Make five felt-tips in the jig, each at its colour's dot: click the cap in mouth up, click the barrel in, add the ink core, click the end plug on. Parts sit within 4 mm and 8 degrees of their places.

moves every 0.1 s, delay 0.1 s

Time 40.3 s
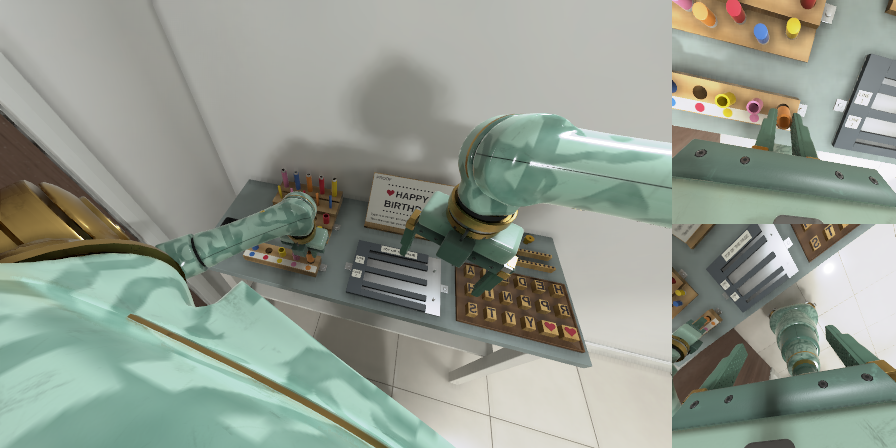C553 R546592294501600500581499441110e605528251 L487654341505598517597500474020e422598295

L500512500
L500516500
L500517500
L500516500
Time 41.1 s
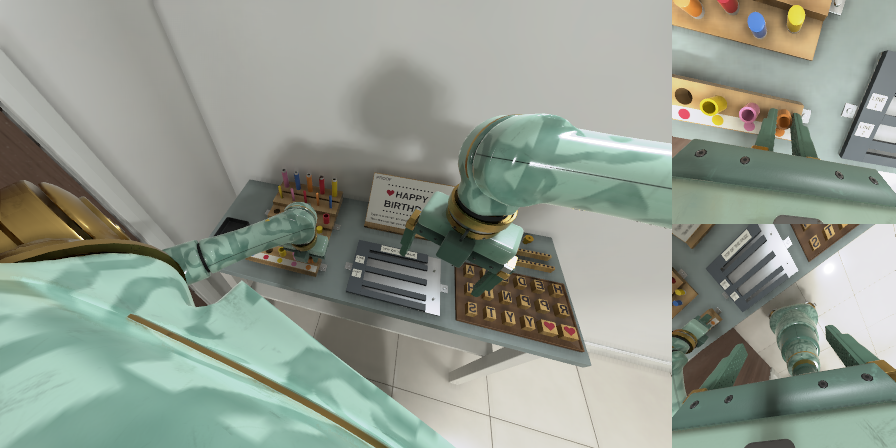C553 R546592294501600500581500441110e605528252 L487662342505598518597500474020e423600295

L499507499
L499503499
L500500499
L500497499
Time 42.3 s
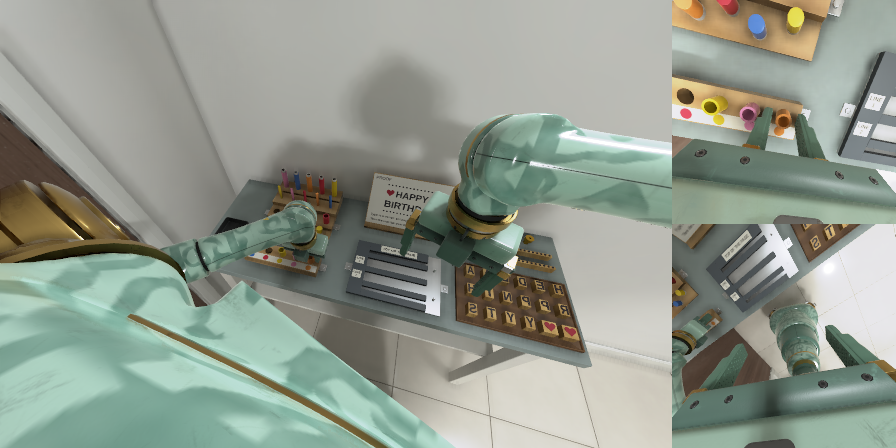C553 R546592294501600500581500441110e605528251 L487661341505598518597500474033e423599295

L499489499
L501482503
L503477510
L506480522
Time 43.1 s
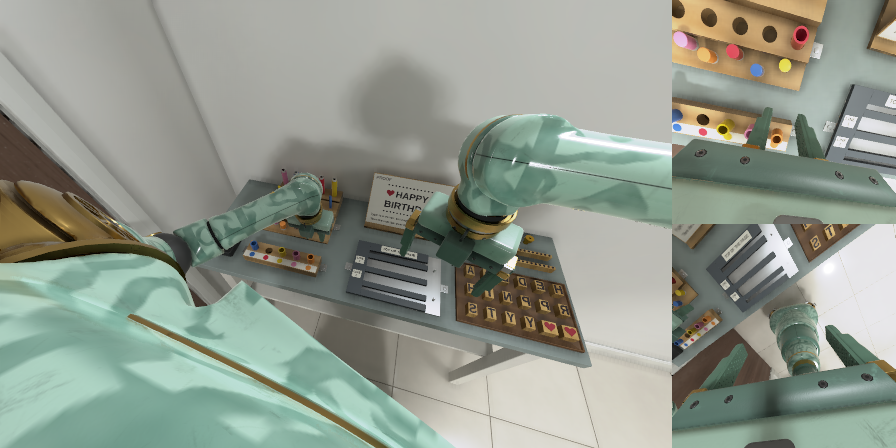C553 R546593294501600500581499441110e605528251 L491652356505598517597500474033e430598304

L512499548
L510503538
L508510526
L504512513
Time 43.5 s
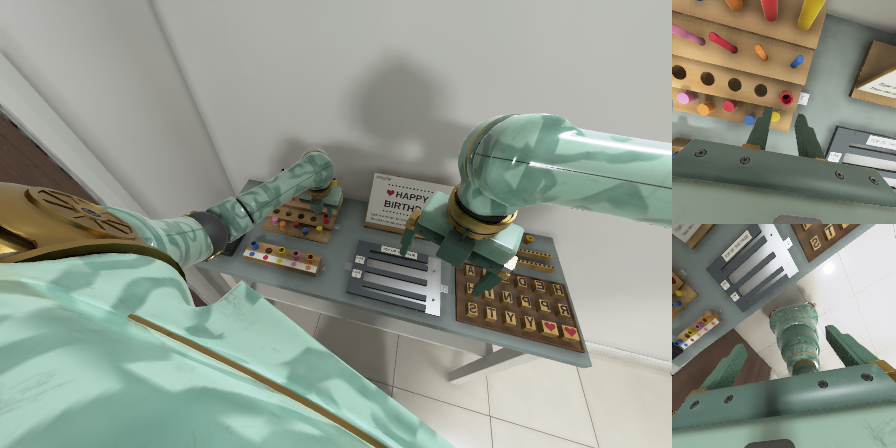C553 R546593294501600500581499441110e605528251 L496652376505599516597499474033e445595314

L501507504
hold
L500500500
hold
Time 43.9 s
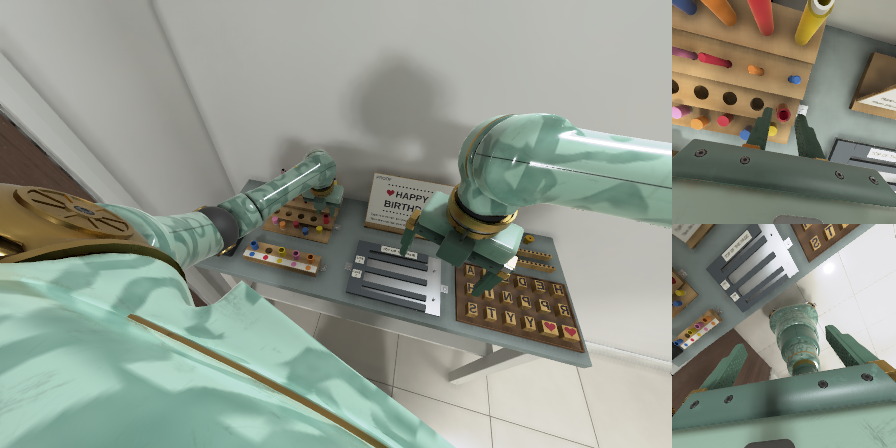C553 R546592294501600500581499441110e605528251 L497655379505598517597500474033e448594315

hold
hold
L500506499
L500512499
L500514500
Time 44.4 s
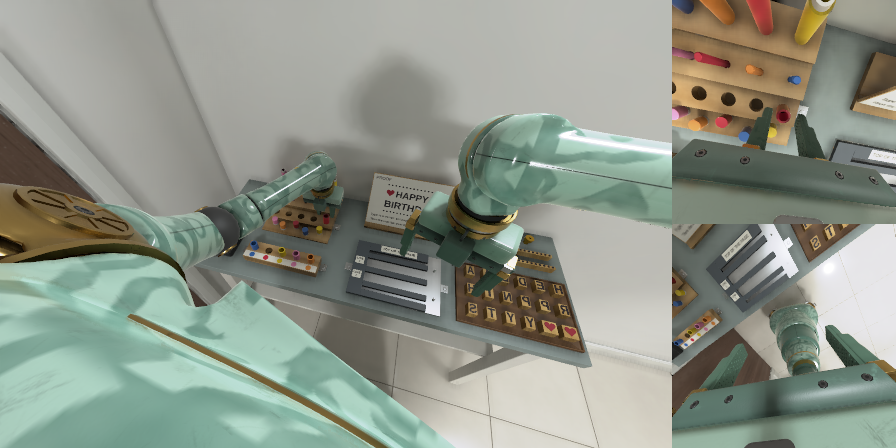C553 R546592294501600500581499441110e605528251 L498657379505598517597500474033e449594315

L500513500
L500507500
hold
hold
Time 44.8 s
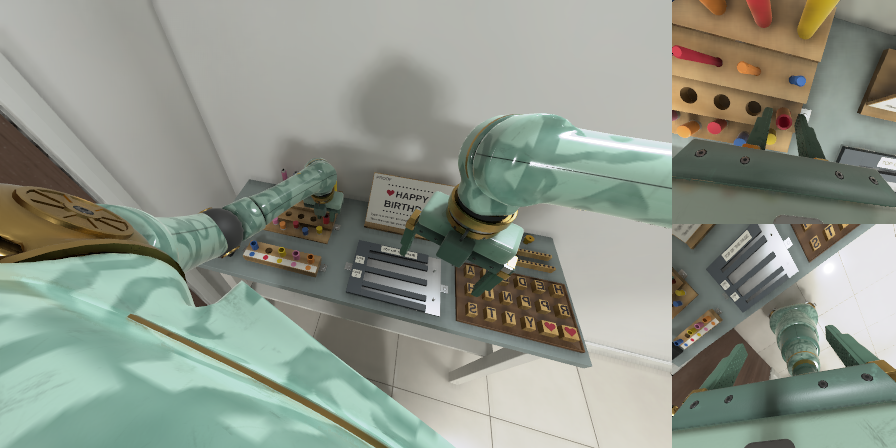C553 R546592294501600500581499441110e605528251 L498662380505598517597500474033e450595315

L500500499501500500467
hold
hold
hold
L499498500
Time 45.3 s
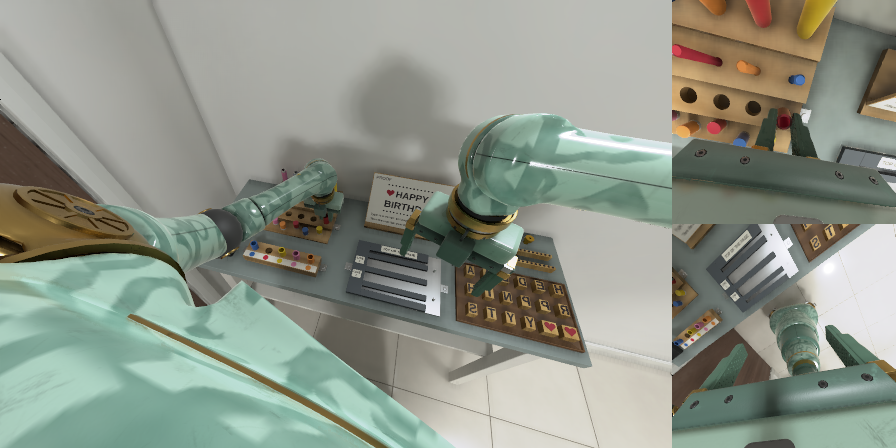C553 R546593294501600500581499441110e605528251 L498662379505598518597500474020e450595314

L499492500
L499483499
L496474496
L490469492
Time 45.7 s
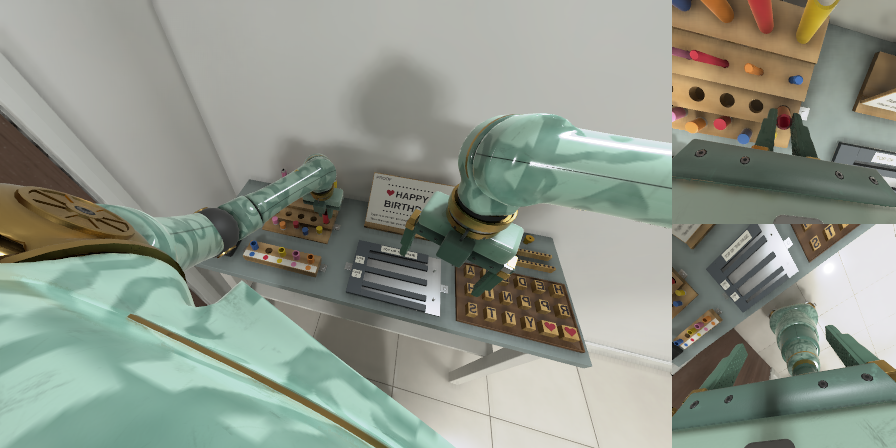C553 R546593294501600500581499441110e605528251 L497655379505598518597500474020e446594315

L478478485499500500500
L467490477e462501485
L459498471e454500479
L454500468e449494477
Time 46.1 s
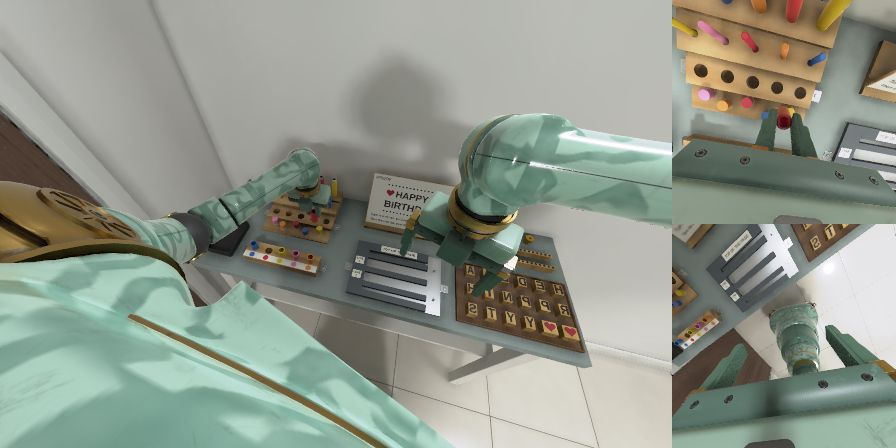C553 R546593294501600500581500441110e605528251 L486649372505598518597500474020e436594311

L453501467e449487476
L453501467e450482475
L456500469e455480475
L460501471e462480476
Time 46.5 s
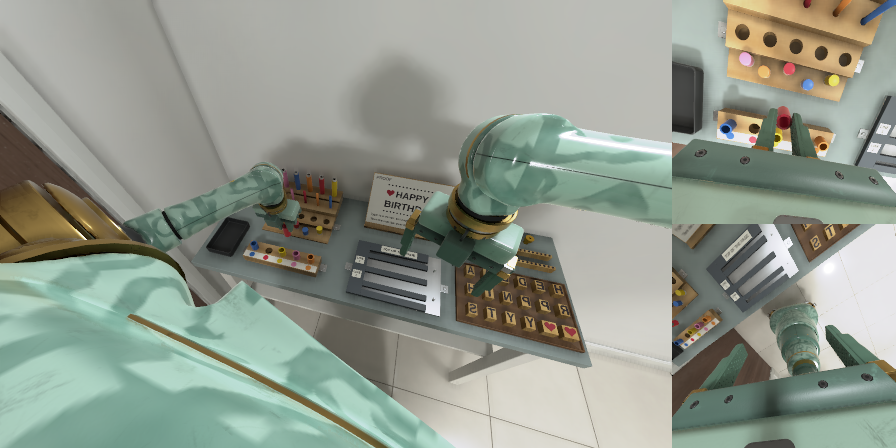C553 R546593294501600500581500441110e605528251 L467649358505598518596500474020e413589301

L469508478e475487479
L479515486
L490512493
L497506497
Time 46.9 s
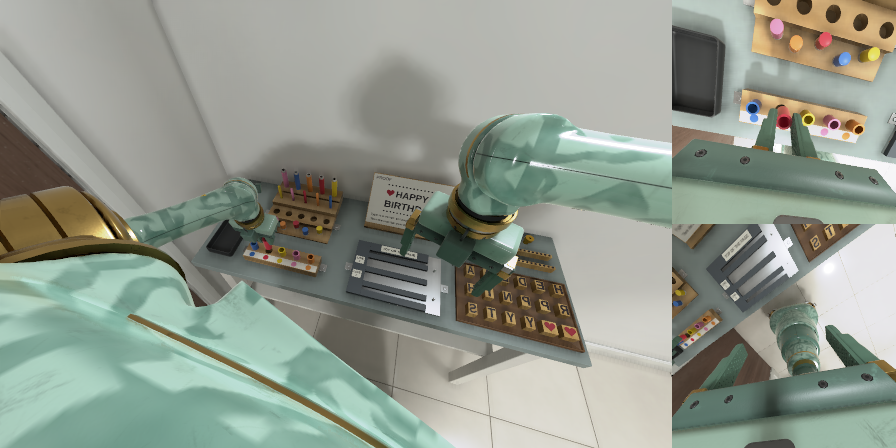C553 R546592294501600500581500441110e605528251 L455653350505598518596500474020e401584291

L500502500
hold
hold
hold
L500506499
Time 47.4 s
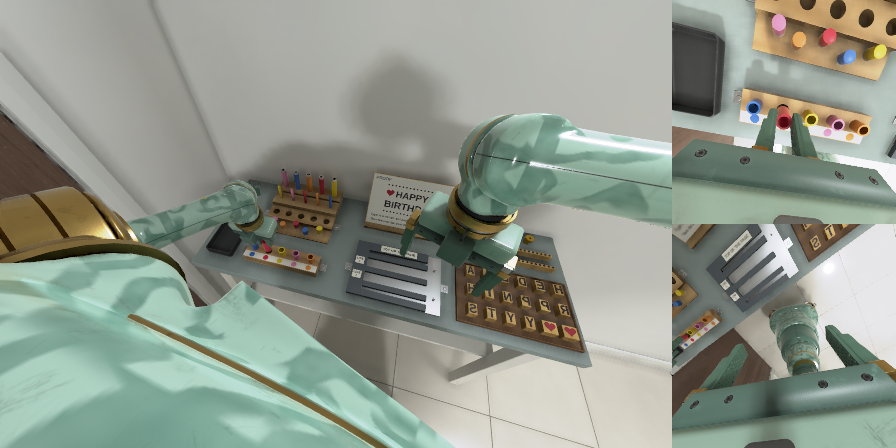C553 R546592294501600500581499441110e605528251 L455654350505598518596500474020e402584291

L500512500
L500515500
L500517500
L500517500
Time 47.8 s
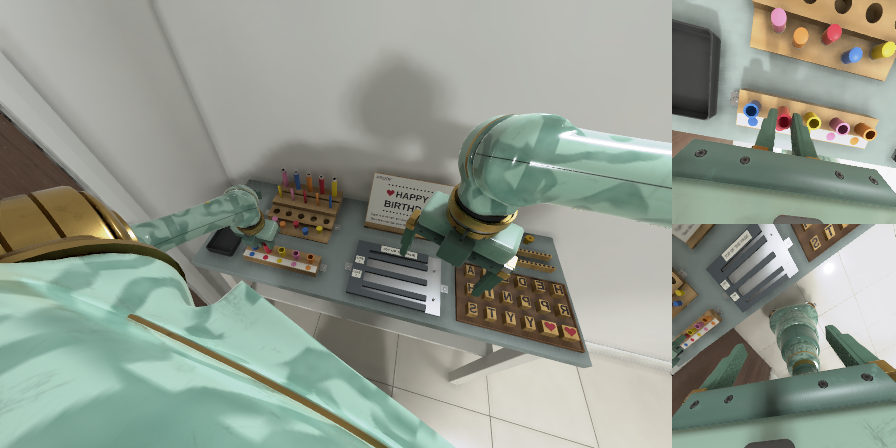C553 R546592294501600500581499441110e605528251 L455658350505598518596500474020e403586290

L500515500
L500511499
hold
hold
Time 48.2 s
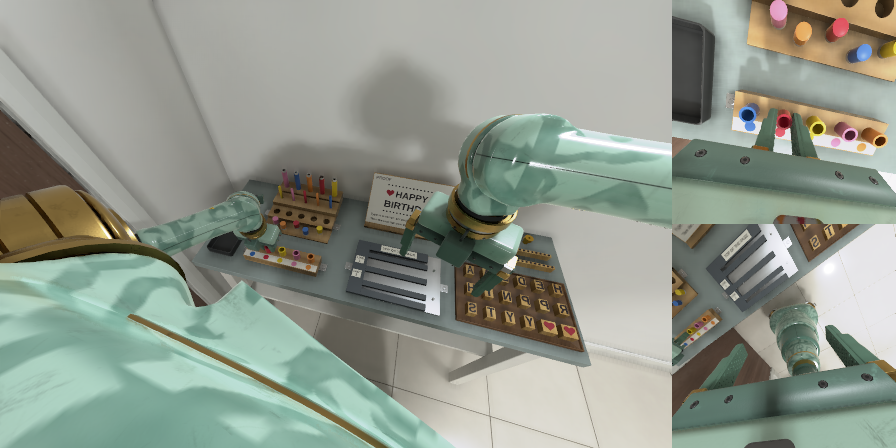C553 R546592294501600500581500441110e605528253 L455662351505598519596500474020e405588291

L500511499
L500510499
L500507499
L500504499e502504498
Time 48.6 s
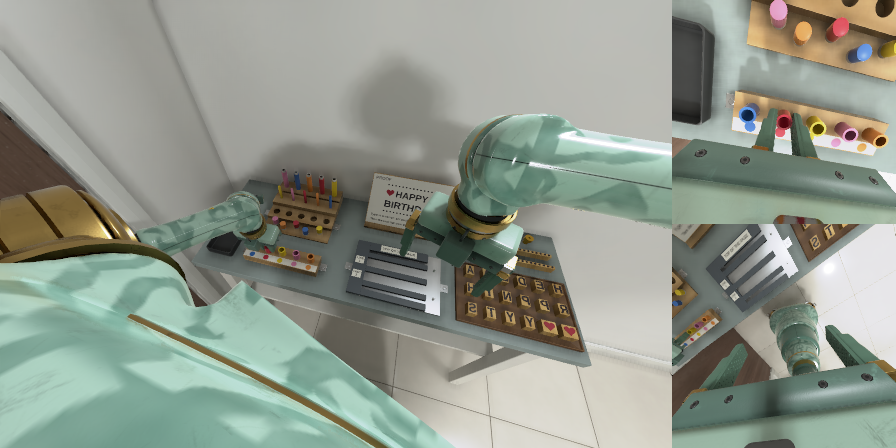C553 R546593294501600500581500441110e605528252 L455662351505598519596500474020e404588290

L500501499e501502498
L500498499
L500497499
hold
hold
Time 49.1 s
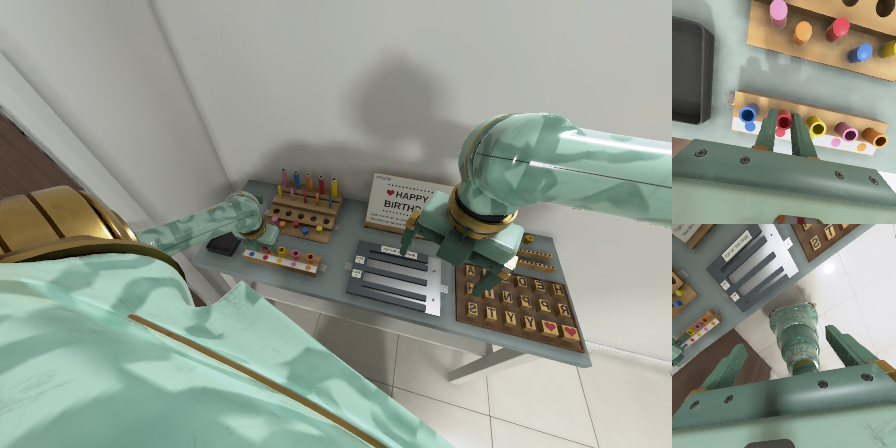C553 R546592294501600500581499441110e605528251 L455662350505598518597500474020e404588289

L500497499499500500513
hold
L500498499
hold
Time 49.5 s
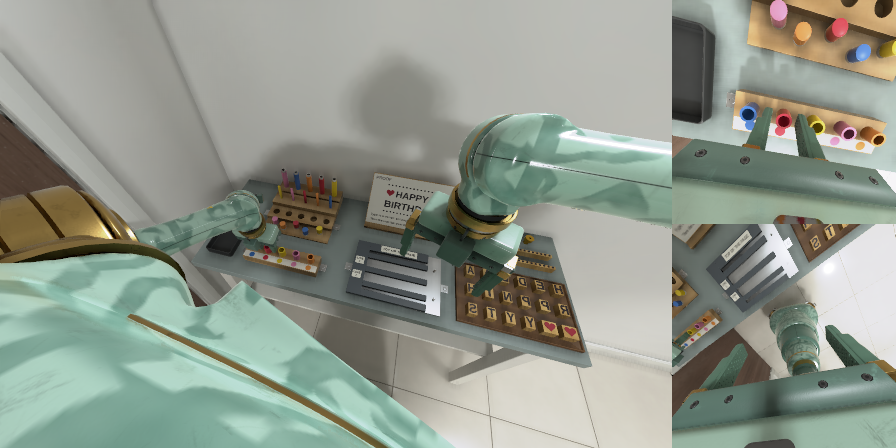C553 R546592294501600500581500441110e605528251 L455661350505598518596500474033e404588289

L500496500
L500488500
L500480504501500500500
L501474511502500500500e496490508
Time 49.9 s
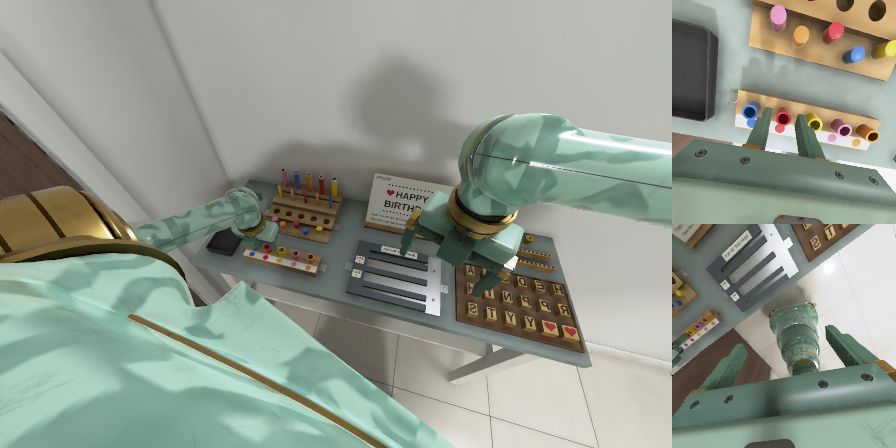C553 R546592294501600500581499441110e605528251 L455658350505598518597500474033e403586290

L502474525503500499500e501493513
L504480540505500498500e509499518
L505485549507500498500e515503520
L505484554508500498500e519504522
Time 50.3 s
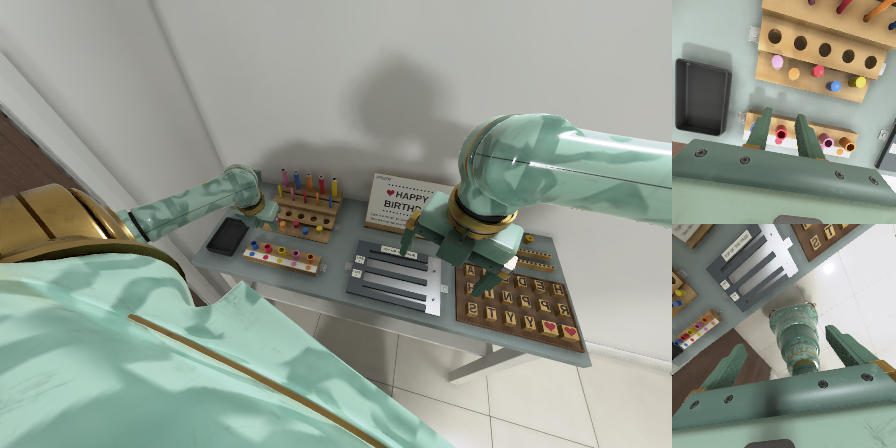C553 R546592294501600500581499441110e605528251 L456648364507597524597500474033e404584296

L505484555508500498500
L505484556509500498500
L505485556509500498500
L506485556509500498500
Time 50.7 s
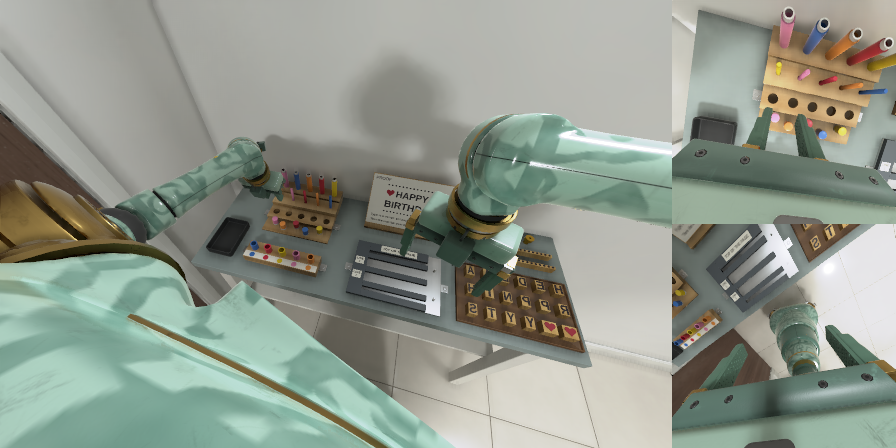C553 R546592294501600500581499441110e605528251 L458641388510593535596500474033e413585306

L505484554509500498500
L505485551508500498500
L504491542507500498500
L503500530506500499500
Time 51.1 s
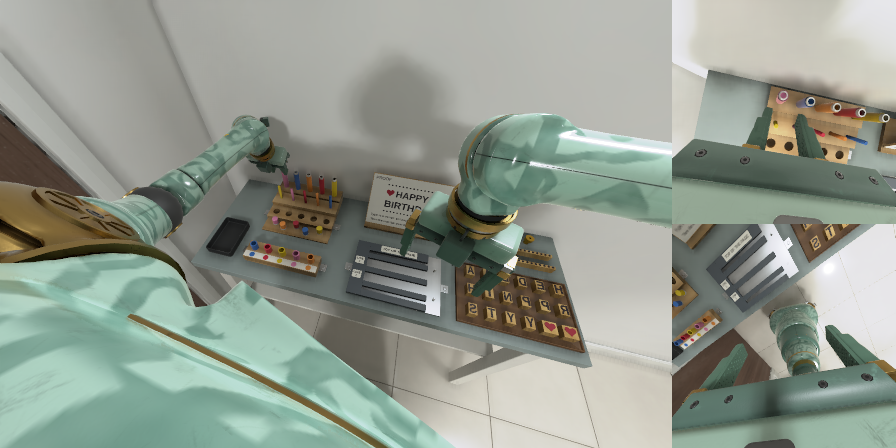C553 R546592294501600500581499441110e605528251 L460635410513589545596499474033e426584317

L502506517504500500500
L501505507
L500503501
hold
